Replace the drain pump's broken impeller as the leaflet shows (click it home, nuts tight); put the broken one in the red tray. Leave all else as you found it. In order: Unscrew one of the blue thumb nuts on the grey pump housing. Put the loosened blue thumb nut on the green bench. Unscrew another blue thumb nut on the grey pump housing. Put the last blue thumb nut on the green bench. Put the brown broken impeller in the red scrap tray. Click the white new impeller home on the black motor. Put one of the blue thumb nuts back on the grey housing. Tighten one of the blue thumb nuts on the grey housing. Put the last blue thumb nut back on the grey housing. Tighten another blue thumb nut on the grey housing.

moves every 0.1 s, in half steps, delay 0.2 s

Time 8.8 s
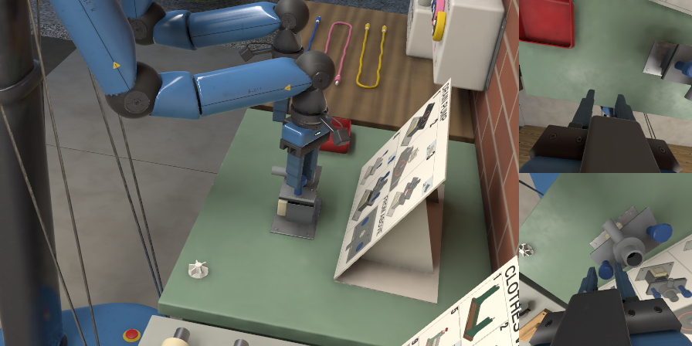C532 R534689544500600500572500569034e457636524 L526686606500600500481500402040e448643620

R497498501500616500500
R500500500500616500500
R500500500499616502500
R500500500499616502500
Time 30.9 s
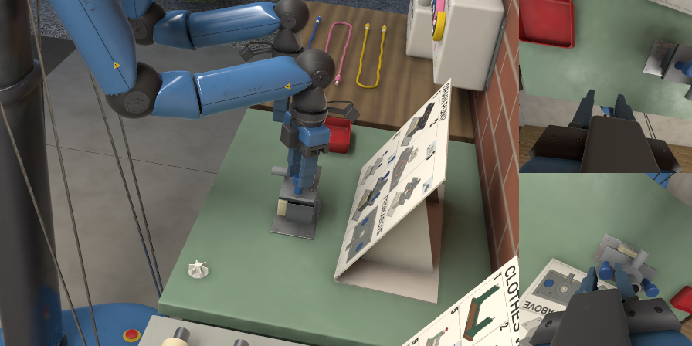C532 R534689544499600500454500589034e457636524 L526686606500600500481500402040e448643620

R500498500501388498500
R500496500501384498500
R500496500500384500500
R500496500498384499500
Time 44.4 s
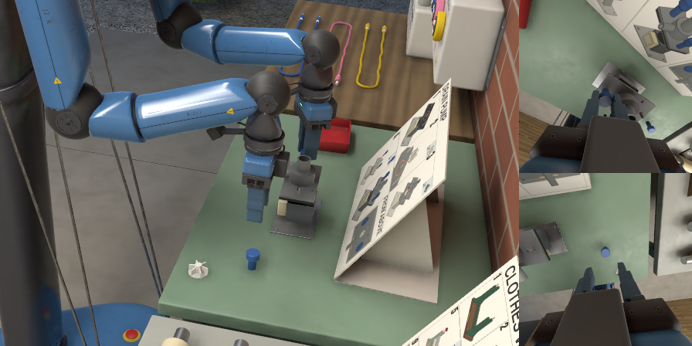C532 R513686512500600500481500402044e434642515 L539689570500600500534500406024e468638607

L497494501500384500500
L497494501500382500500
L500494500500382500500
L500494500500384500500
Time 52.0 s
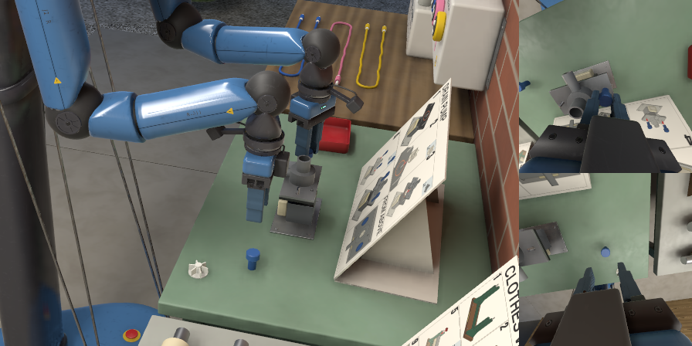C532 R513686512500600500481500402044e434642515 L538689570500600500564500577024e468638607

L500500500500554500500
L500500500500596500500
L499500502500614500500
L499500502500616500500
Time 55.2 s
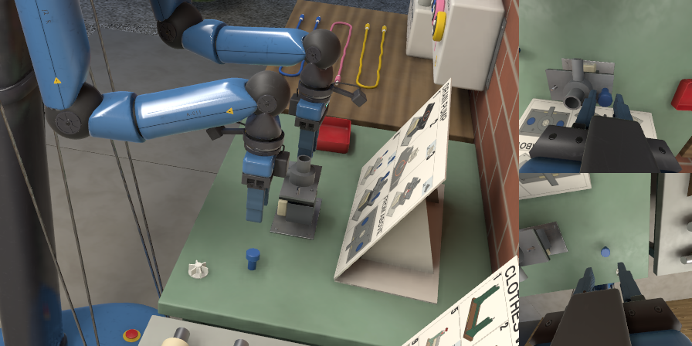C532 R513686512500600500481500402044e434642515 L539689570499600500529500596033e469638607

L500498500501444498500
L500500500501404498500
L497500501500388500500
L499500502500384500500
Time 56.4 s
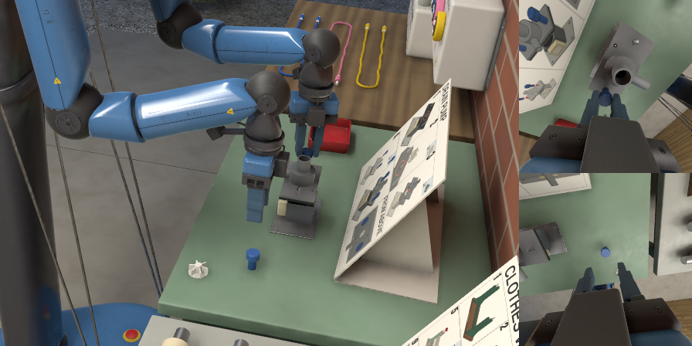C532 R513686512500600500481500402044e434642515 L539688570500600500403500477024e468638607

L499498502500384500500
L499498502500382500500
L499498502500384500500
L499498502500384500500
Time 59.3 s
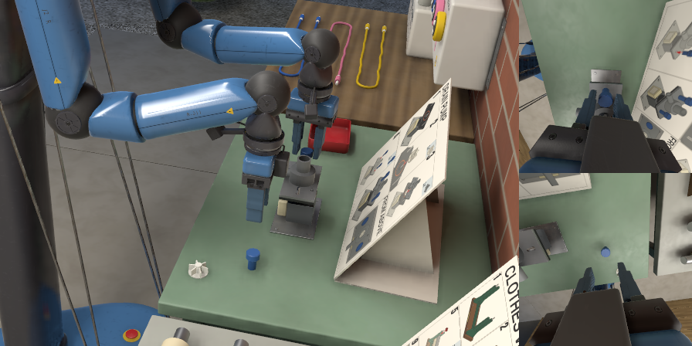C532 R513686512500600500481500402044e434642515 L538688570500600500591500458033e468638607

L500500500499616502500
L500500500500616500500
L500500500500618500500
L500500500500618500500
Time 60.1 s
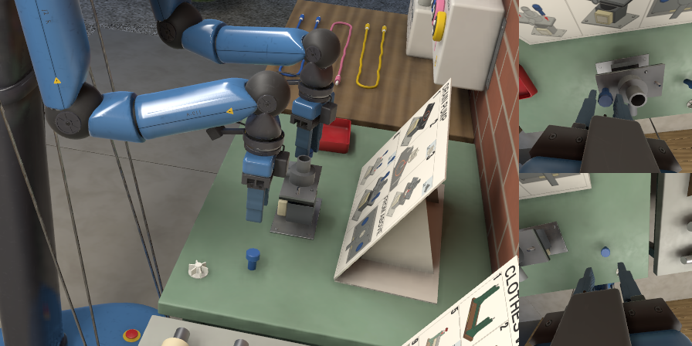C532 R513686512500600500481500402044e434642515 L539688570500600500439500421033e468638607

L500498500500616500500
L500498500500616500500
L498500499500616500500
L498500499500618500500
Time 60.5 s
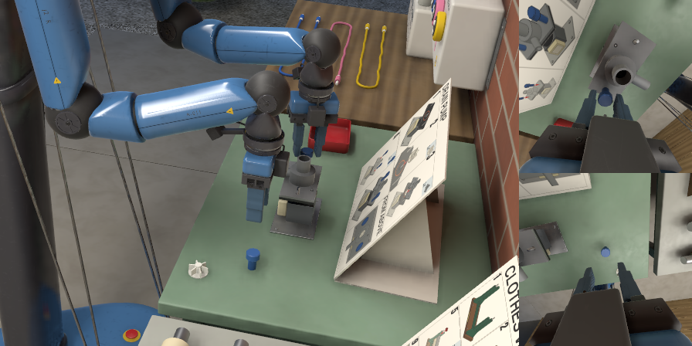C532 R513686512500600500481500402044e434642515 L539688570500600500400500499033e468638607

L499500502500618500500
L500500500500616500500
L500500500498616499500
L500498500498616499500
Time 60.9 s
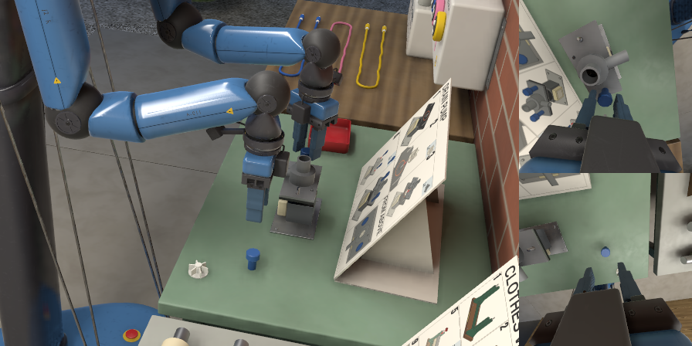C532 R513686512500600500481500402044e434642515 L538688570500600500437500578033e468638607

L499500502500608500500
L500500500500568500500
hold
hold
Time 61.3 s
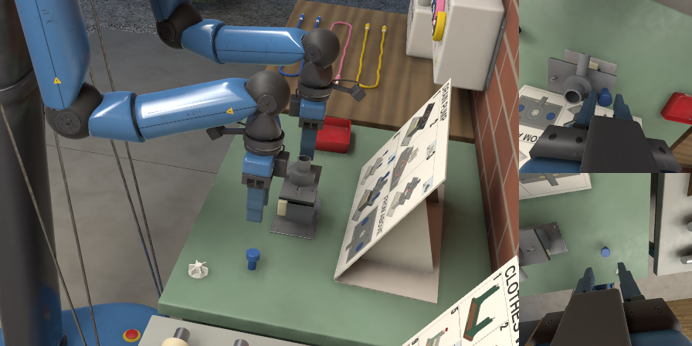C532 R513686512500600500481500402044e434642515 L538688570500600500519500598033e468638607

L500500500500500500500
hold
L499498502500500500483
L499498502500496500500
L498500499500484500500
L498500499500444500500
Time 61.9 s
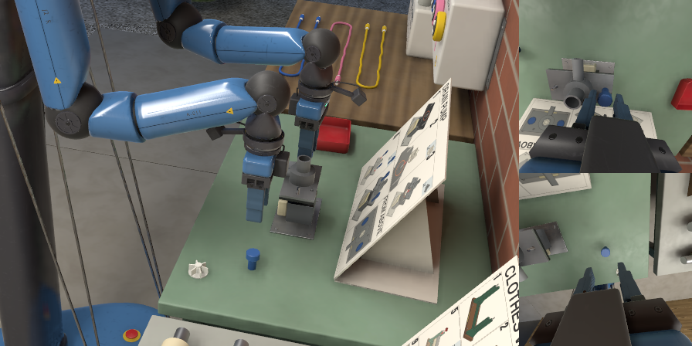C532 R513686512500600500481500402044e434642515 L539688570500600500529500596033e468638607

L500500500500404500500
L500498500500388500500
L499498502502384501500
L499498502502382501500
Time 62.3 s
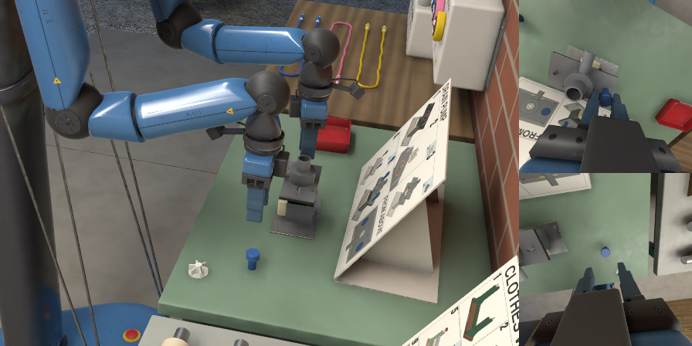C532 R513686512500600500481500402044e434642515 L538688570500600500488500599024e468638607

L499498502500382500500
L499498502500384500500
L499498502502384501500
L499498502502384501500
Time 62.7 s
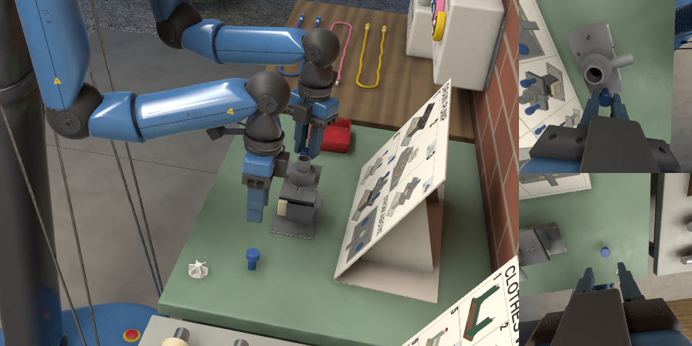C532 R513686512500600500481500402044e434642515 L538688570500600500415500552024e468638607

L499496502500382500500
L499496502500382500500
L499496502500384500500
L499496502500384500500
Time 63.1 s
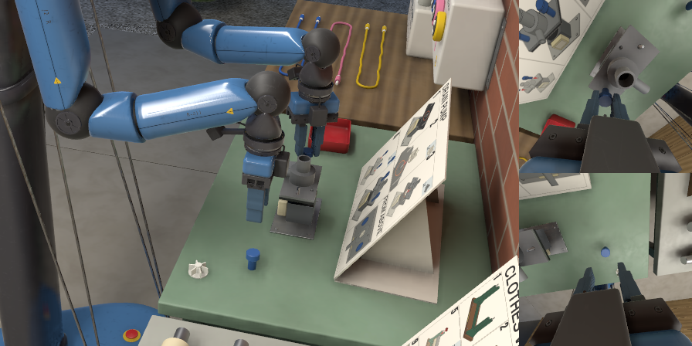C532 R513686512500600500481500402044e434642515 L539688570500600500406500466024e468638607

L499496502500384500500
L499496502500382500500
L497496501500382500500
L497494501500384500500
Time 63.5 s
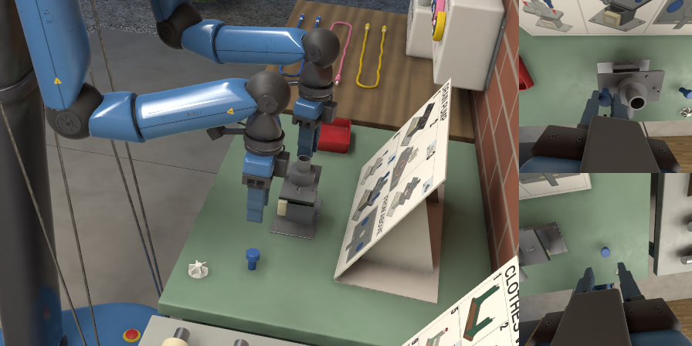C532 R513686512500600500481500402044e434642515 L539688570500600500468500405024e468638607

L497494501500384500500
L497494501500384500500
L497494501500384500500
L499494502500382500500
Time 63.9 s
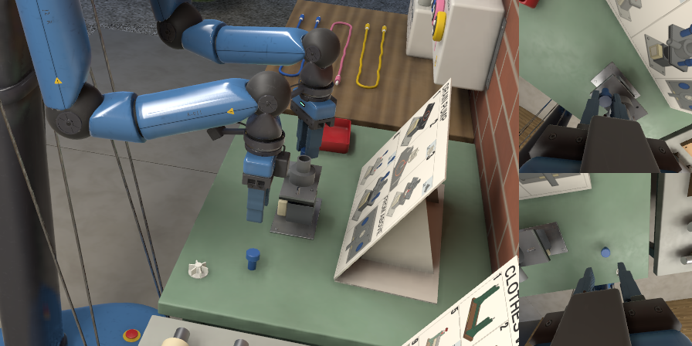C532 R513686512500600500481500402044e434642515 L539688570500600500554500416024e468638607

L500498500500382500500
L500500500500384500500
L500500500500384500500
L500498500500384500500
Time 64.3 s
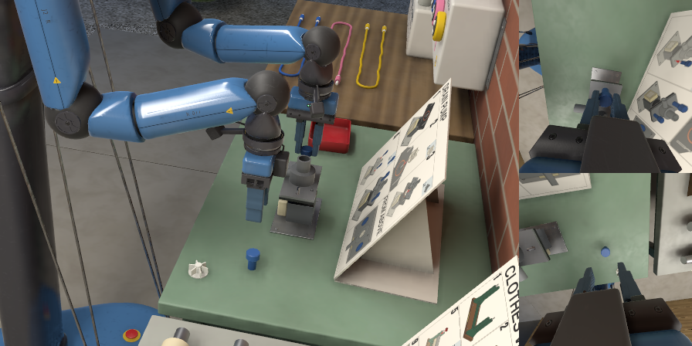C532 R513686512500600500481500402044e434642515 L538687570500600500600500491024e469638607

L500498500500392500500
L498498499500432500500
hold
hold
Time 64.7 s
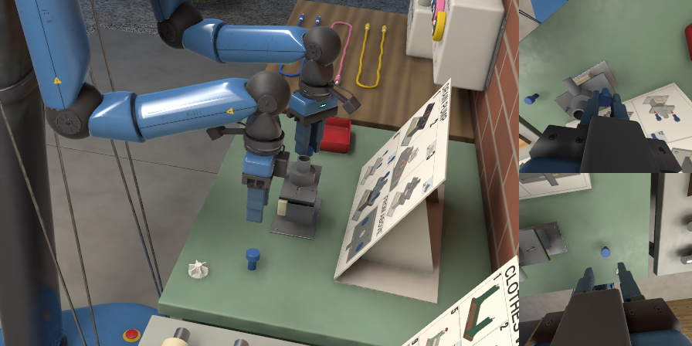C532 R513686512500600500481500402044e434642515 L539687570499600500571500570024e469638607

L500500500501500498500
hold
hold
L500484500500500500490
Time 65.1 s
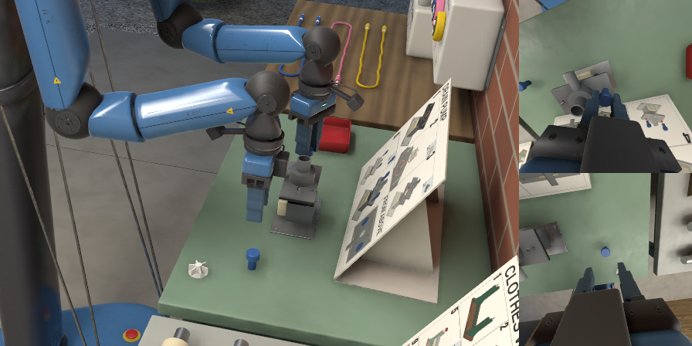C532 R513686512500600500481500402044e434642515 L538687570500600500564500577024e468638607

L499470502500502500500
L498470508500510500500
L494478517499520502500
L487494532499538502500
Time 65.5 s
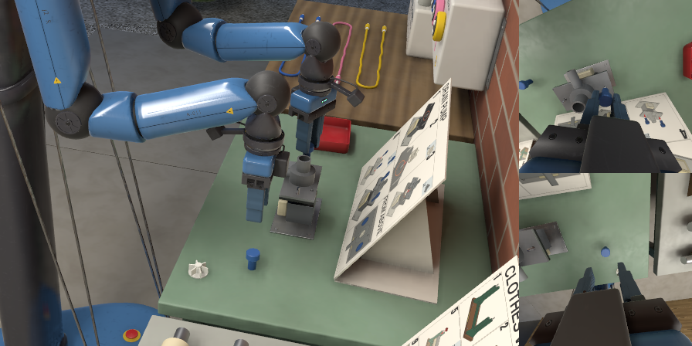C532 R513686512500600500481500402044e434642515 L538684570500600500564500577024e469638607

R501498503 L483514546500556500500
R508496517 L481528554500572500500
R519492538 L478536562500582500500
R531488561 L477544564500588500500
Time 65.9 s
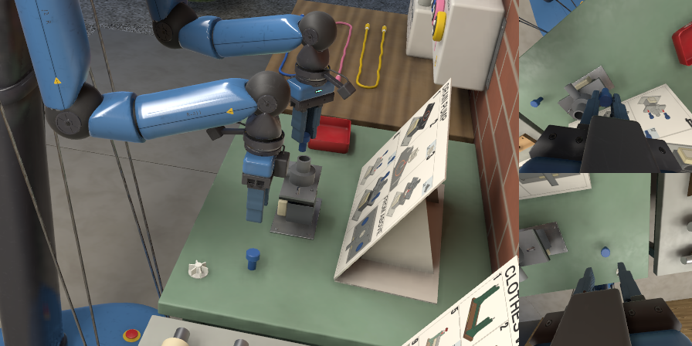C532 R513686513500600500481500402044e434642515 L536683576500600500583500555024e465639610

R542484580 L478548562500588500500
R548484590 L479548560501588498500
R550482594 L479548560501588498500
R551482597 L479548557500586500500
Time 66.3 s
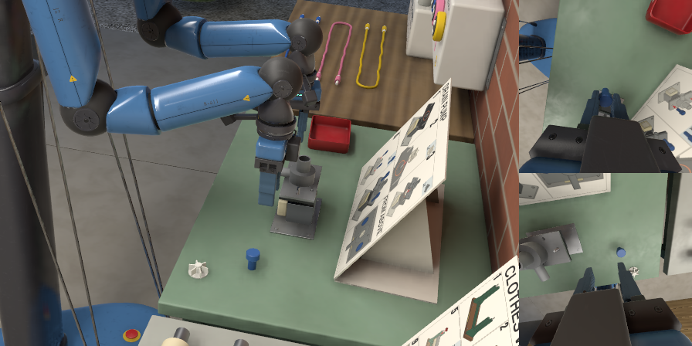C532 R519684525500600500481500402044e441641517 L531692590500600500600500493024e456642616

R550484594 L480546551500578500500
R543488583 L484548537501558498500
R535496566 L491548523501534498500
R522516541 L496536510502516501500
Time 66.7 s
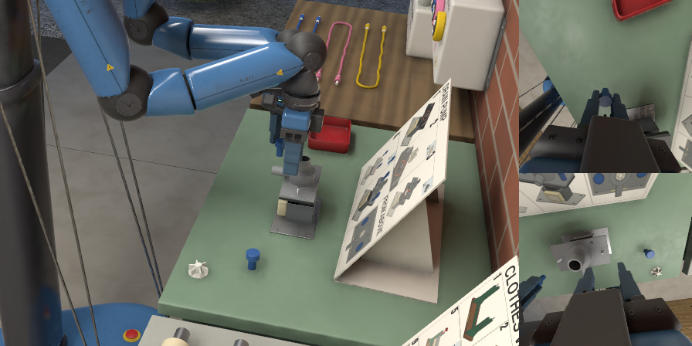C532 R531680546500600500481500402044e455636525 L527703603500600499575500434024e449643620

R511534521 L499524502
R505540508
R500536500 L501502498
R499522497
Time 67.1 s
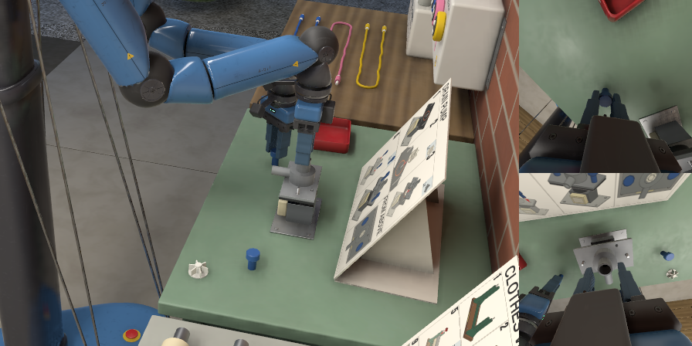C532 R536684557500600500481500402044e461633529 L525712606499600500564500423024e448643620

R501508498
hold
hold
hold
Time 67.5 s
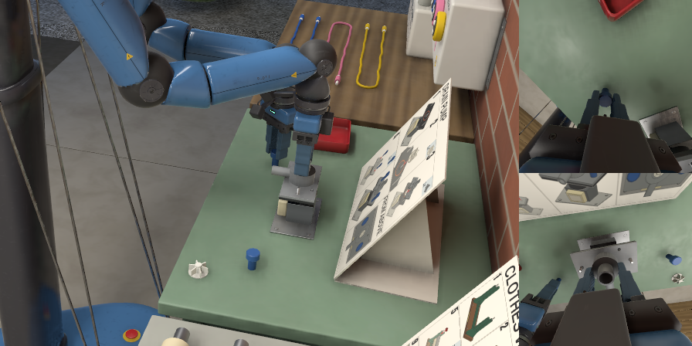C532 R536689557500600500481500402044e461633529 L526712606500600500564500423024e448643620

hold
R500500500500502500460 L498502499498500499522
R500500500500502500460
R500500500500500500460
hold
R500498500500500500471
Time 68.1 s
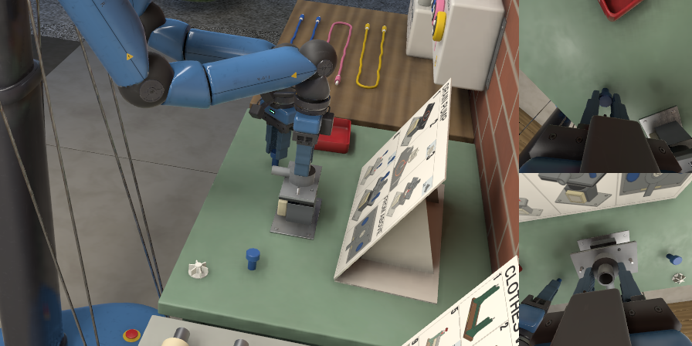C532 R536689557500600500480500402044e461633529 L526712606500600500564500423024e447643620

hold
hold
hold
R500492500
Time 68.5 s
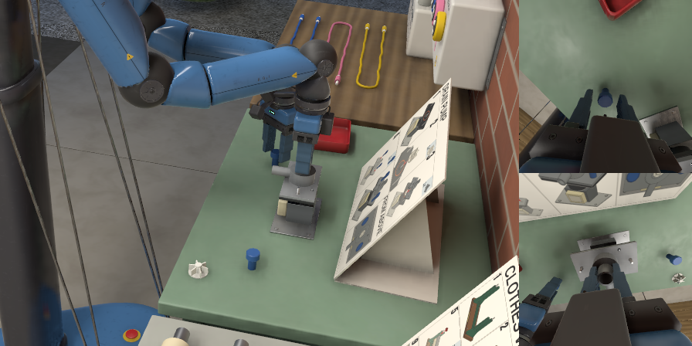C532 R536689557500600500480500402027e461633529 L525712606500600500564500423046e447643620

R500478500
R500466500 L500490500
R498462499 L500476500
R496464488 L501464494500504500500
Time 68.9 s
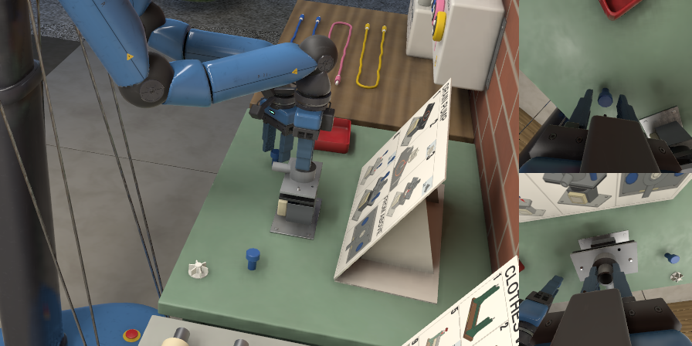C532 R536686557501600500480500402027e461633529 L525712606500600500564500423046e447643620

R487474471 L504456482502510501500
R479488450 L508452460502520501500
R472498427 L513450437500534500500
R466504411 L517452423500542500500
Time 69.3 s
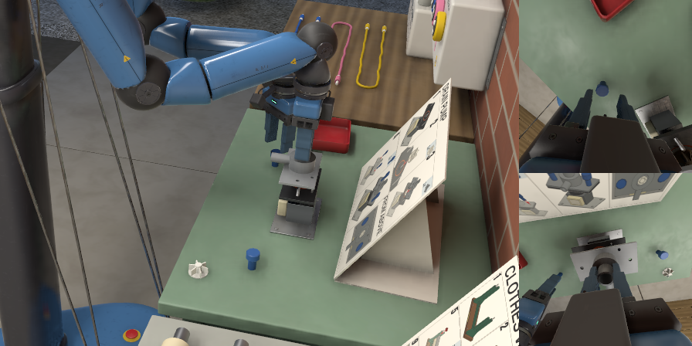C532 R534679553501600500481500402027e460634528 L526703603500600500559500419046e448643620

R463506404 L518454417500544500500
R463504404 L517456414500546500500
R464504405 L518462413499546502500
R464506405 L518468413499544502500
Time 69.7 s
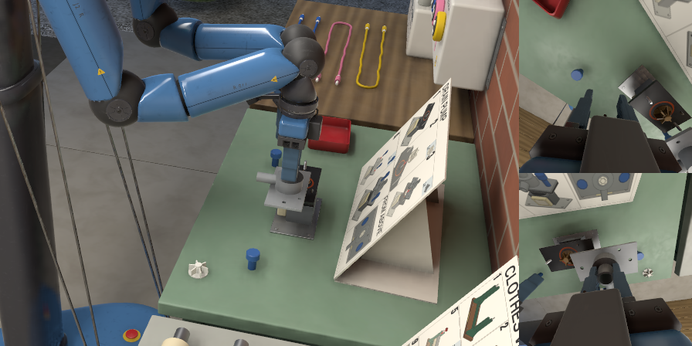C532 R527680533501600501480501402027e451638520 L530693586501600501531500405046e455642616

R464506405 L518472413500544500500
R463504404 L517478419498540499500
R463504404 L513486433497532501500
R463504404 L509500454499524502500
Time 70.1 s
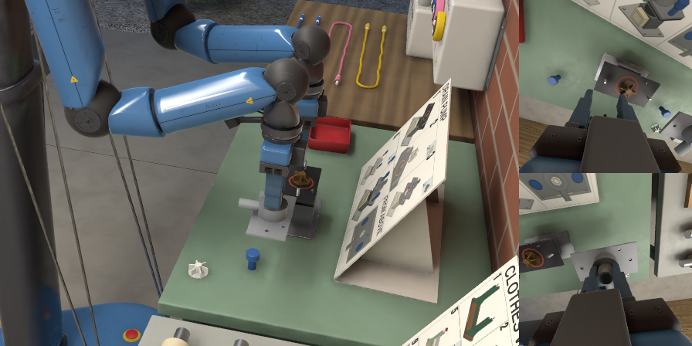C532 R519681511501600501481501402027e442641515 L534686566500600501496501400046e465639608

R463504404 L506516475500514500500
R464504405 L502520489
R464504405 L499512497498502499500
R464504405 L500504500
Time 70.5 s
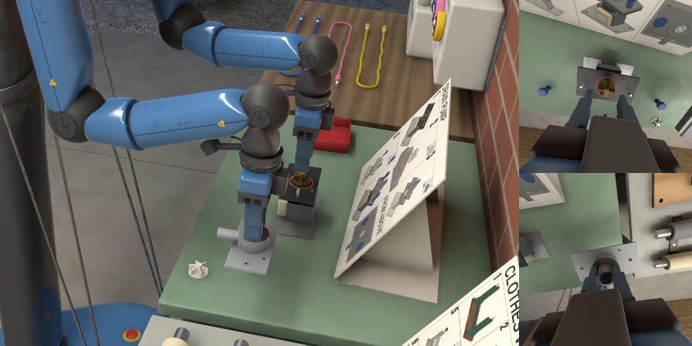C532 R510682490501600501481501402027e436642512 L536687557500600501481501402046e470636602

R465506408
R470504418
R478502437
R486502461
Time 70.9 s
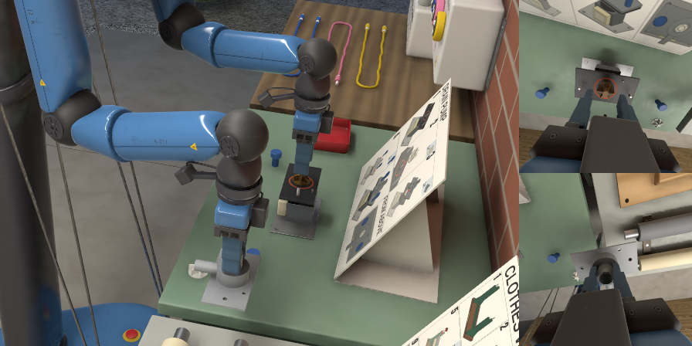C532 R502684470501600501480501402027e434642508 L536688557500600500480500402046e470636602

R496500483
R500498496
hold
hold
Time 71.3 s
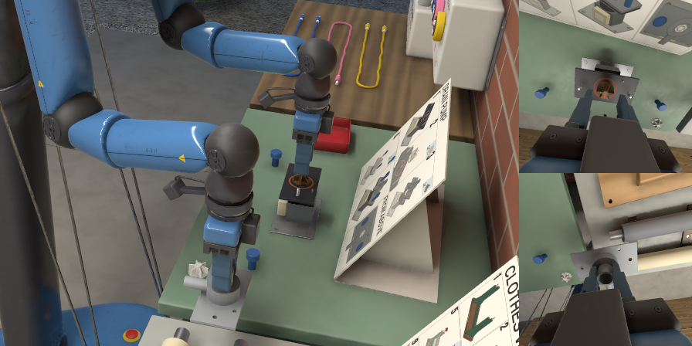C532 R500684462500600500480500402027e435642506 L536688557500600500480500402046e470636602

hold
L500518500
L502536501
L502538501
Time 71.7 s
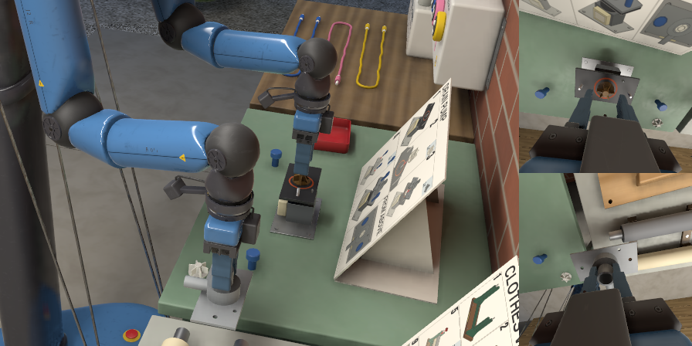C532 R500684462500600500480500402027e435641506 L536689557500600500480500402046e470636602

L500530500
L500516500
hold
L500500500
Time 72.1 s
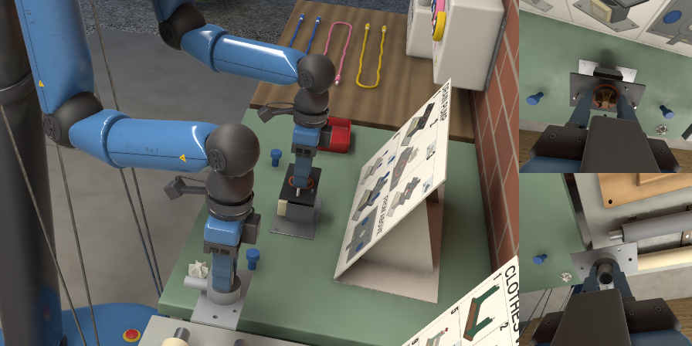C532 R500684462500600500480500402027e435641506 L536697557500600500480500402046e470636602

hold
L500500500500500500460
L500498500500500500460
L500498500500500500460
hold
L498500499500500500462
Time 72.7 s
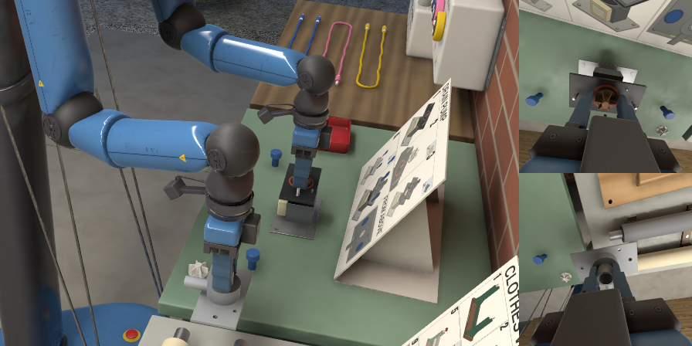C532 R500684462500600500480500402027e435641506 L536697557500600500480500402045e470636602

L499500502
L499498502
L499490502
L499478502
L499466502
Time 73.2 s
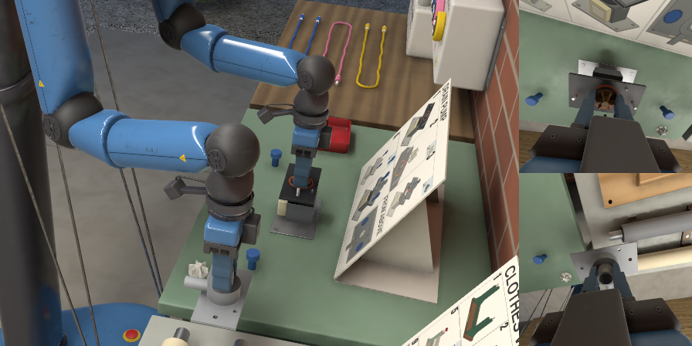C532 R500684462500600500480500402027e435641506 L536697557500600500480500402036e470636602

L500462504
L504468517
L510478534
L517492560
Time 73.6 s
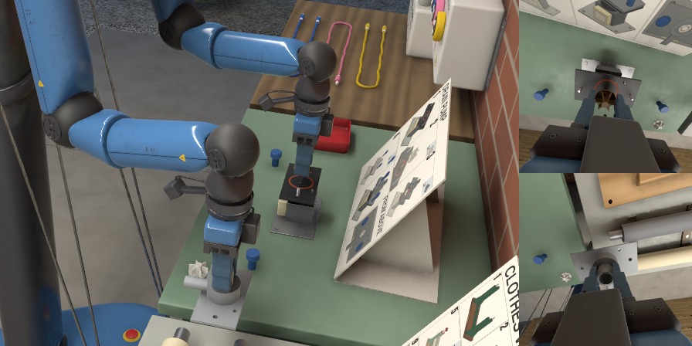C532 R500684462500600500480500402027e435641506 L536689558500600500480500402036e470637602

L523504582
L526512596
L528516599
L528522599
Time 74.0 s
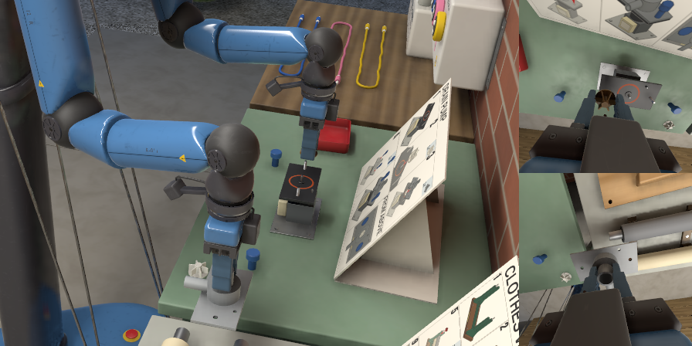C532 R500684462500600500480500402027e435641506 L540688572500600499480499402036e469638607

L526528598503498499500
L527530597
L527530597
L527528597
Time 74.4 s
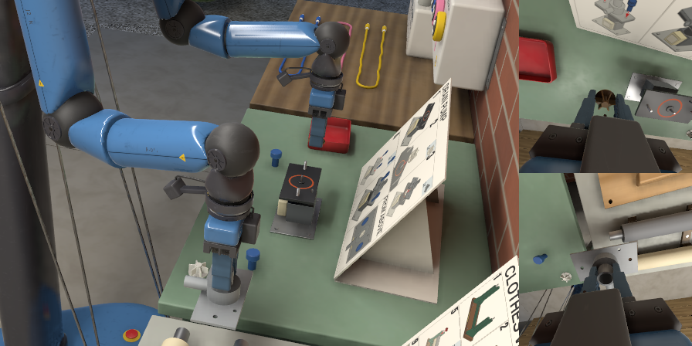C532 R500684462500600500480500402027e435641506 L547694595500600500481500402036e469638613

L526528598
L526530598500498500500
L527530597
L527528594
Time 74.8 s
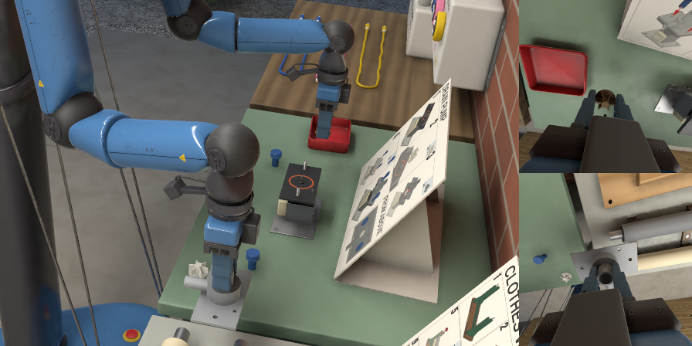C532 R500684462500600500480500402027e435641506 L553701617500600500481500402036e472638619

L525524586
L519518565
L512512545
L505506522
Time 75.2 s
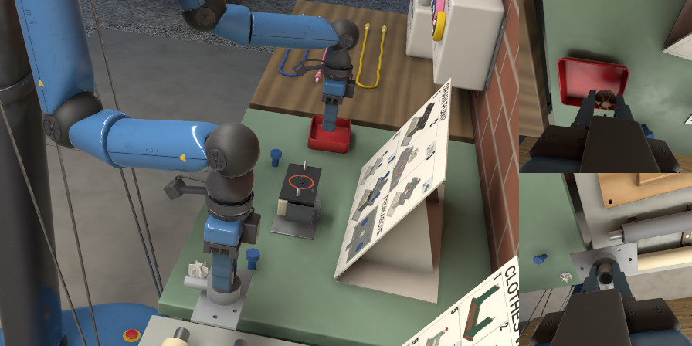C532 R500684462500600500480500402027e435641506 L558707636500600499482499402036e480635625

hold
hold
hold
hold
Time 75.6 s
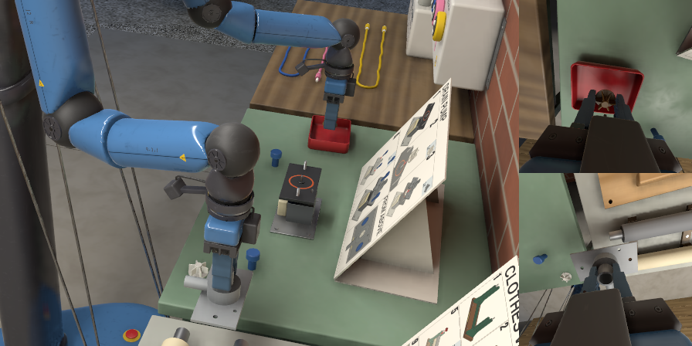C532 R500684462500600500480500402027e435641506 L559708641500600500482500402036e482633628

hold
L502512501
L504524500
L506532501
L506536501
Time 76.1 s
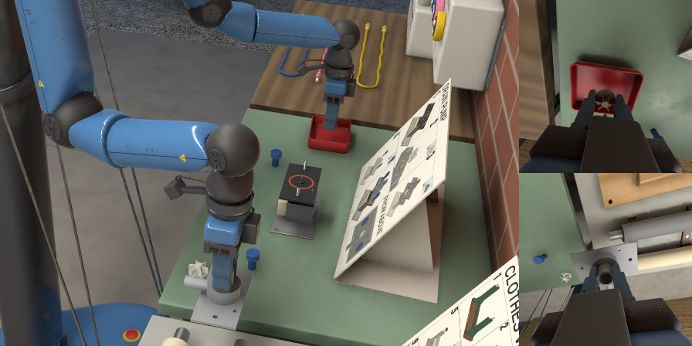C532 R500684462500600500480500402027e435641506 L559709641500600500482500402036e483633628

L504532500
L504520500
L500510500
hold
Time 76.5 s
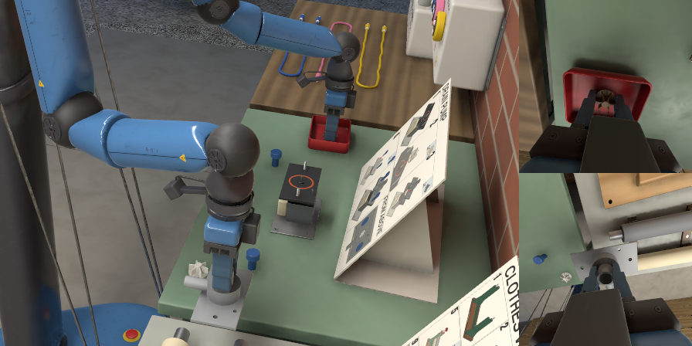C532 R500684462500600500480500402027e435641506 L561717641500600500482500402036e487631628

hold
L500500500500500500514
hold
hold
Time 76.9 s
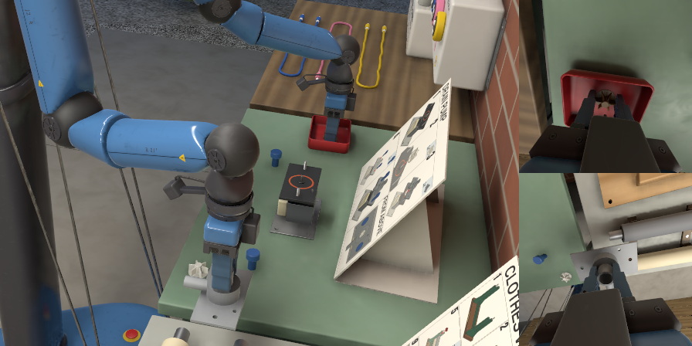C532 R500684462500600500480500402027e435641506 L561718641500600500482500402036e487631628

hold
hold
hold
L500490500
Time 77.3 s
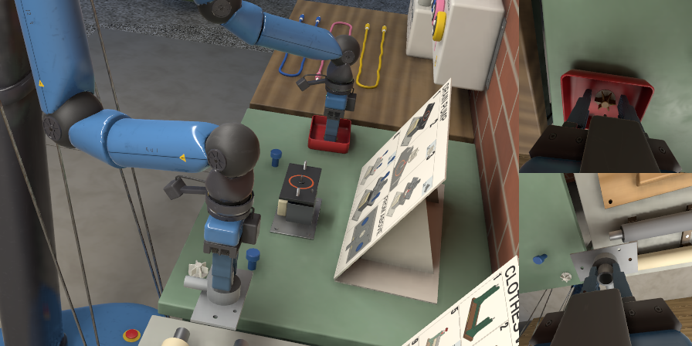C532 R500684462500600500480500402027e435641506 L561718641500600500482500402050e487631628

L500472500
L497458498
L494450494
L488452478500498500500
